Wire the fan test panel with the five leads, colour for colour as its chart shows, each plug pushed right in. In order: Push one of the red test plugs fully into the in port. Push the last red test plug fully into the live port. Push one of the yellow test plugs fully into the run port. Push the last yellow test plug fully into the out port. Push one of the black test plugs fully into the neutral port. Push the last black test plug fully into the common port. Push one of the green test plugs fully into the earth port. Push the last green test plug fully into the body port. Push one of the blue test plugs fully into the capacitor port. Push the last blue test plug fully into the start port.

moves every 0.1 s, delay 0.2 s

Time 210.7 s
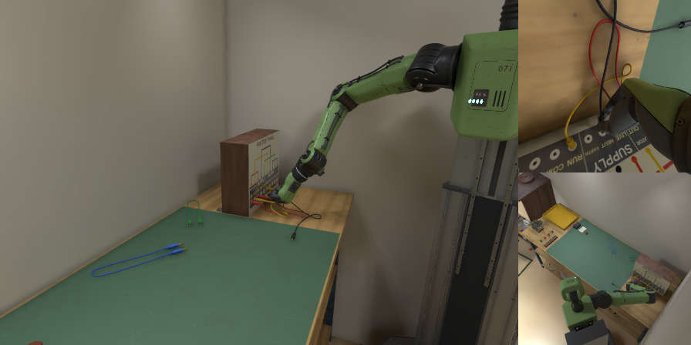C517 R519610532438535570476577440000t514536625i517557626m507544566r490542558e586519548

hold
hold
R499500500501500500500
hold
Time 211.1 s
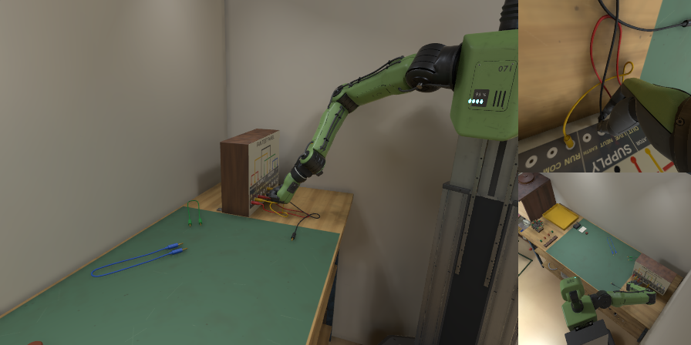C517 R518610532437534570477577441000t514536625i517557626m507544566r490542558e587520548

R500500500
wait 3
R499499500
R498499501
R496500501499500501500
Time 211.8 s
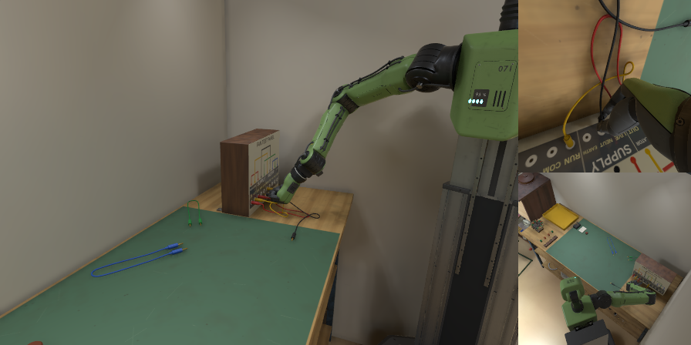C517 R518610532437534570477578441000t514536625i517557626m507544566r490542558e587521548

R496500502
R496500502
R497500502t502511497i501490497m500500499
R497500501499501500500t501512496i501488496r500500499
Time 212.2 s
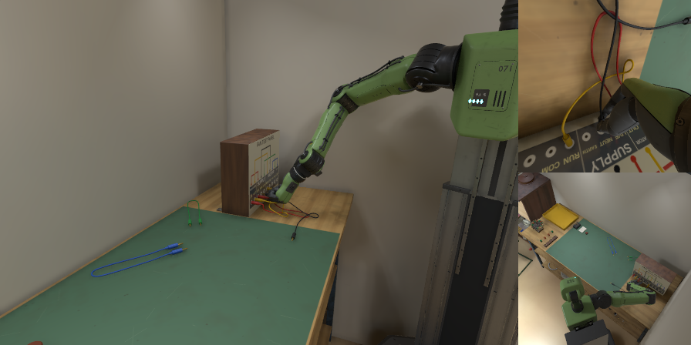C517 R517610532437534570476577441000t514536625i517557626m507544566r490542558e587521548

Rt501514496i501487496m500500498
Rt502515495i502486495m500501498r500501498
R499500501500500500500t502516495i502485495m500501498
Rt502517494i503484494
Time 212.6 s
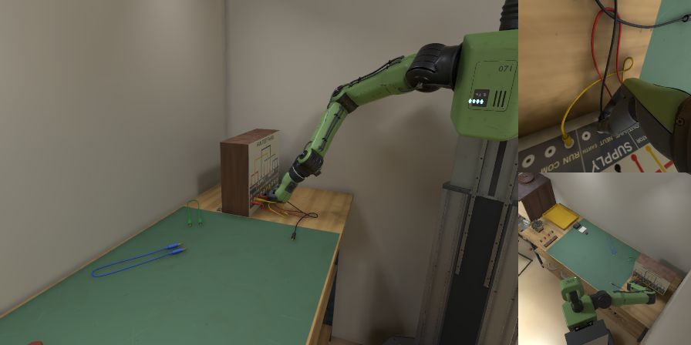C517 R516610533437535569476576440000t514536625i516557626m507544565r490542557e586520547

Rm500500499
Rt502519493i503481493
R499500501501500500500t503527489i504474488
R499500501502500500500t504528489
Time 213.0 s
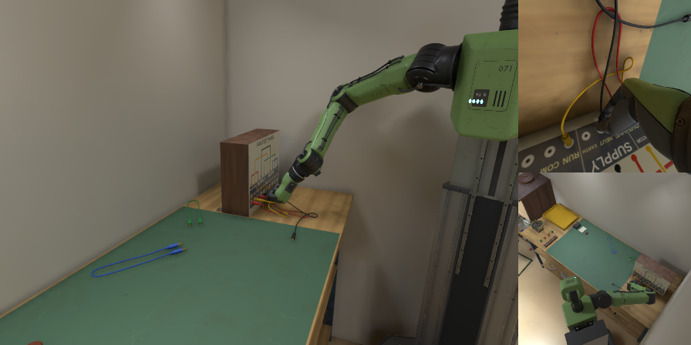C517 R516610533437535569476576440000t514536625i516557626m507545564r490543556e586520547

R498500501i505473488
hold
R499500501501500500500
R499500501
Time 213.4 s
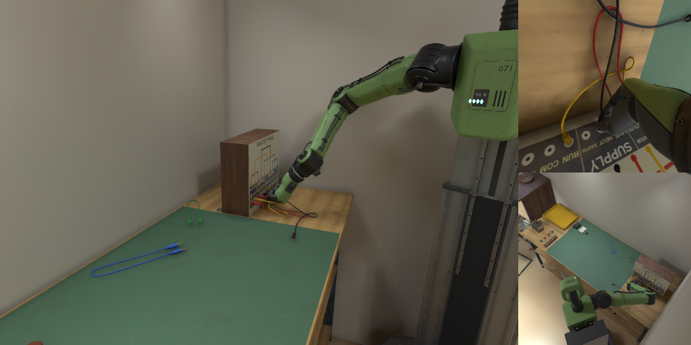C517 R516610533436533569476577441000t514537625i517557626m507545563r490543556e587521547

hold
hold
R498500501
R496500502499501501500
R495499502
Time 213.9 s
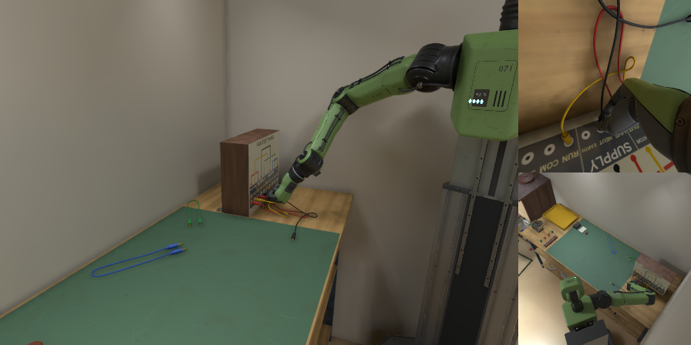C517 R516610533436533569476578442000t514537625i517557626m507545563r490543556e587522547

R494499503499500501500
R494499503499500501500
R493499504
hold
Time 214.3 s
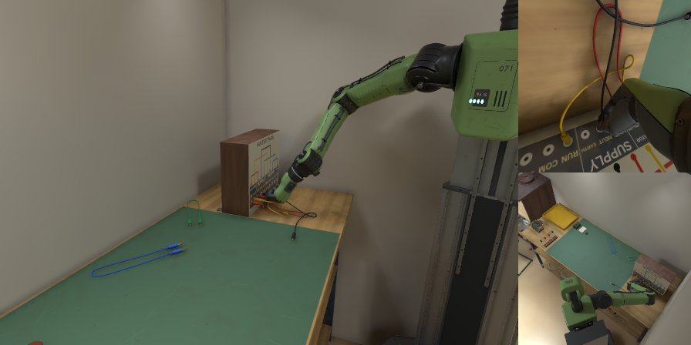C517 R515610533436533569476577440000t514537625i517557626m507545563r490543556e587522547

hold
hold
R496501503t504531485i505469484
R496501504499501500500t504532485i505468484
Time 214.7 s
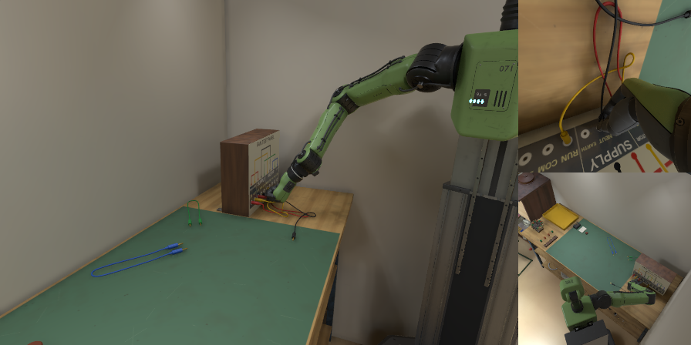C517 R515610533436534569476576440000t514537625i517557627m507545563r490543556e587521547

R495501504t504533485
R494500504i505468483
hold
hold
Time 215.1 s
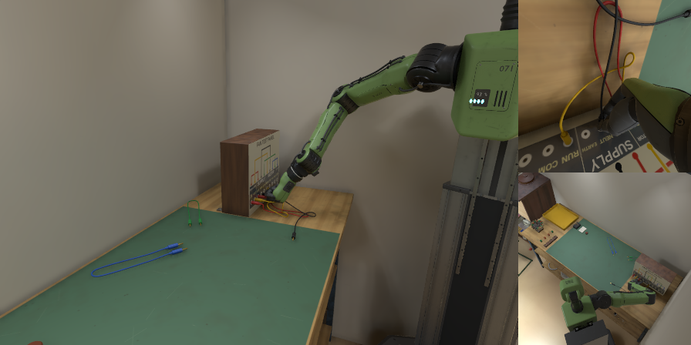C517 R514610534436534569475576439000t514537625i517556626m507545563r490543556e587521547

hold
hold
R497500503t505531485i505469484
R498501502t503521491i503479490m500499503r500499502
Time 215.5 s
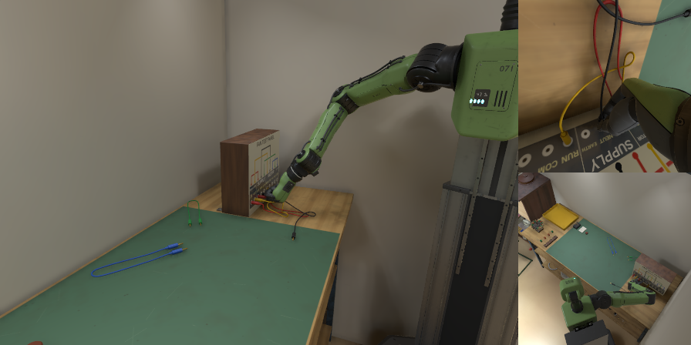C517 R514610534436534569475576439000t514537625i517556626m506545563r490543556e587521547

R499501502t502504497i500496497m500500506r500499505
R500500501501501500500t501495499i499506499m500499510r500497508
R504500499502501500500t501495500i499507500m500500510r500498507
R508500497503501499500t501495500i499506500m499500509r500499505
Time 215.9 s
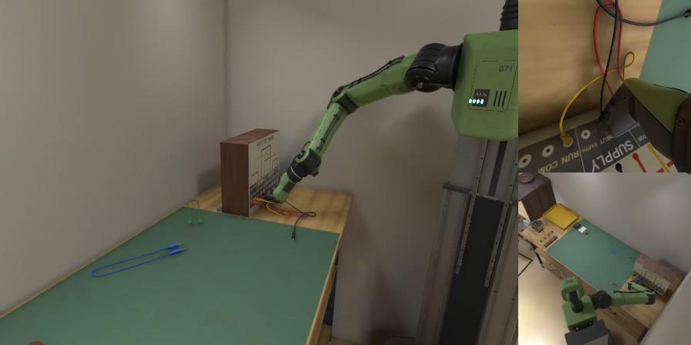C517 R514610534436534569476576439000t514535624i516557625m507544566r490542560e587521547

R510501497503500499500t500498500i499504500m499501507
R510502496503500498500r500500501
R507501497
hold
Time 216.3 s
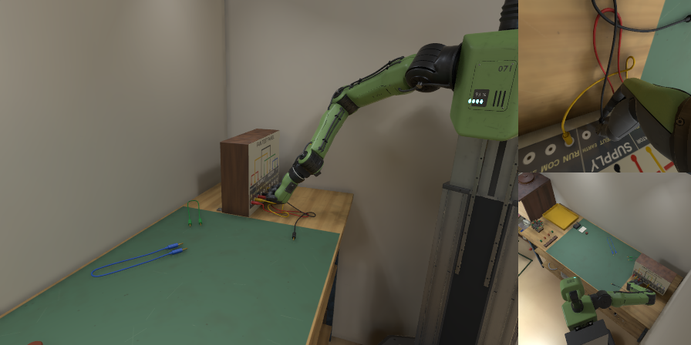C517 R517610533437533570476578442008t515531624i515563625m506543577r490540566e587522547

Ri500499500
Ri500498500
Rt500503500i500497500m500500498
R500500500501500500500t500504500i500496500m500500497
R500500501i500496500
Rt500504500i500495500
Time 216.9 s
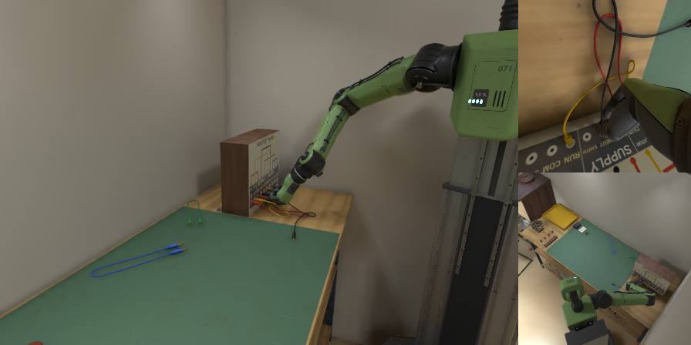C517 R518611532437532571477579443007t515531624i515563625m506544577r490540566e589523547

Rt500503500i501495500
Rt500503500i501495500
Rt500504500i501495500
R500499500i500498500
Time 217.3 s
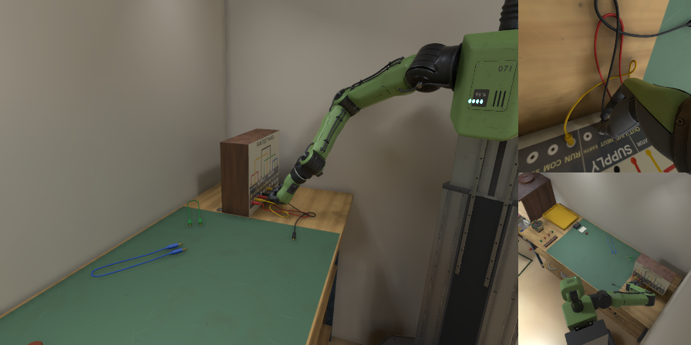C517 R518611533437532571477579444000t515536624i516557626m506544575r490540566e589523547

Ri500496499m500500499
Rt500508498i501490497m500500498r500500498
Rt501513496i502485495m500500497r500500497
Rt502514495i503484494m500500497
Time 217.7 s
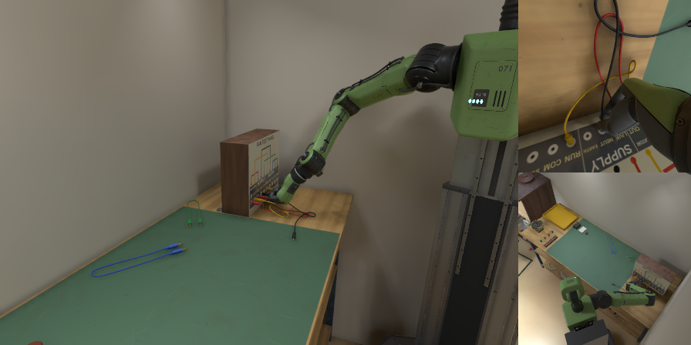C517 R518610533437532571477579444000t515538625i516555626m506544574r490540566e589523547

R499500501t502519492i504479491m500500497r500500497
R497500501t502520492i504478491m500500497r500500497
R495499502499500501500t502520492m500500497
R494499502498500501500i504478490m500500497r500500497
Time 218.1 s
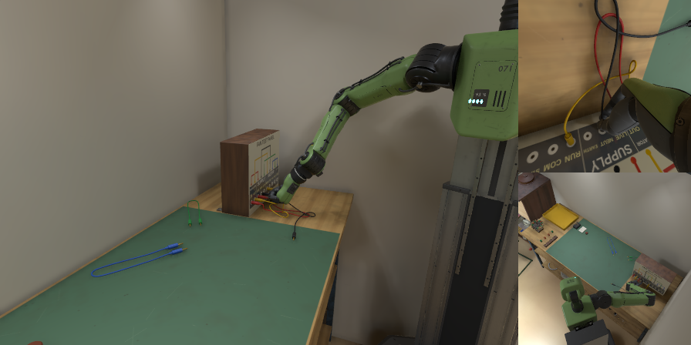C517 R518610533437532571477579444000t515539624i516554626m506544570r490540562e589523547

R493499503
R492500504499500501500t502521492m501500497r500501497
R491500505
Rm500500497r500501498
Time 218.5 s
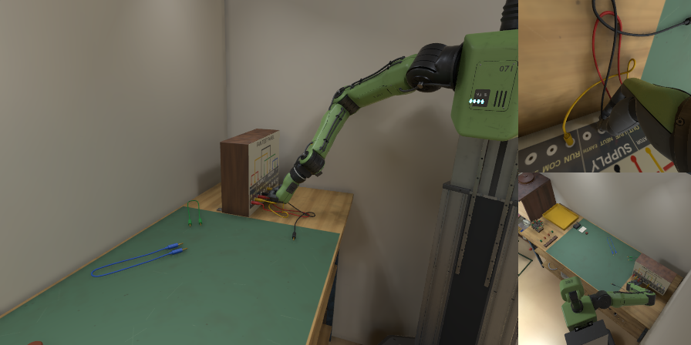C517 R517610533437533570476578442000t516539624i517553626m506544567r490541559e588522547

hold
hold
Rm500501498r500501499
Rt502520492m500501499
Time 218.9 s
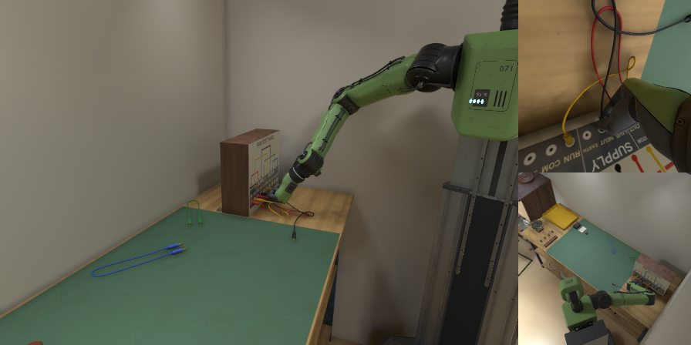C517 R516610533437533570476577442000t516539624i517553626m506544564r490542557e588522547

R497500502t501513495i502486494m500500502r500500502
R499500501t500501498i500499498m500500506r500499505
R501500500501500500500t499492500i498509499m500499509r500499507
R502500499502500499500t499491500i498510499m500499508r500500506
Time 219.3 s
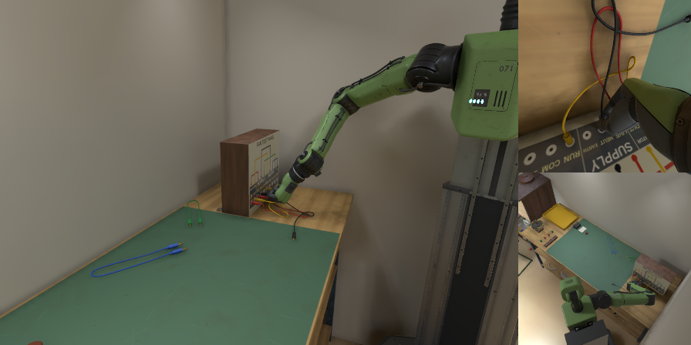C517 R516610533437533570476578442000t516539624i516554626m506545564r490542557e588522547

R503500499t499491501i498511500m500499506r500499505
R502500499t500496500i499508500m500500504
Rt500499500m500500503r500499502
Rm500500501
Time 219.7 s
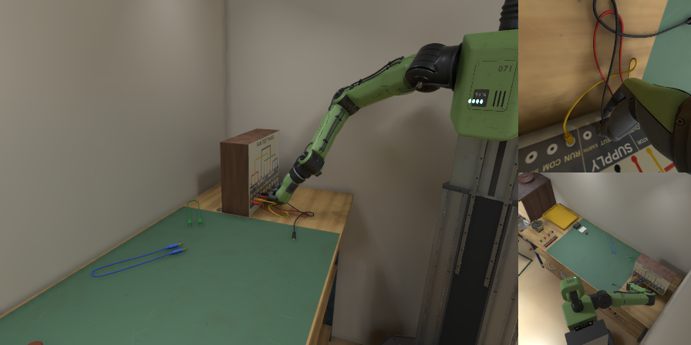C517 R517610533437532571476579443009t515530624i515564625m506543574r490541565e588523547

R500500499500500500500i500501501m500500499
hold
R504496495i500500501
R508492492502500500500i500499500
R512488489504500499500i500498500
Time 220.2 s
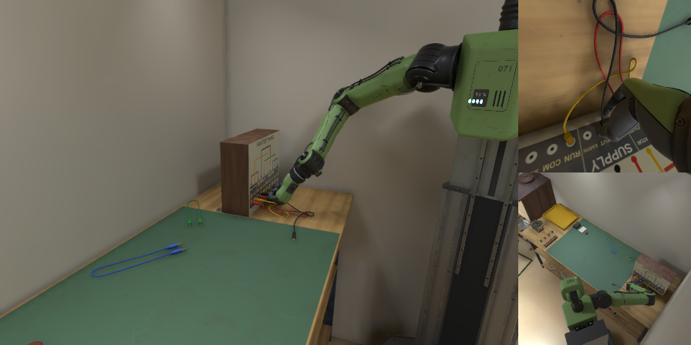C517 R517610533437532571476579443011t515529624i515567625m506543575r490540566e588523547

R514485489506500499500
R515483491507500499500i500498500
R514483493506501500500
R514487490500505502500
